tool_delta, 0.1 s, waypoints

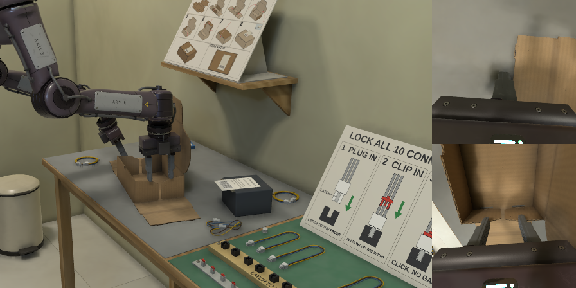R -147 570 1487, 2 100 0, 91 -1 41, 52. L -313 635 1854, 38 91 17, 40 0 -92, 0. Base. Camera 1452, 1 30 95, 100 -3 0

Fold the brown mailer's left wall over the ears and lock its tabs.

R500500510501501500501 L508501489500498500501 B500500500
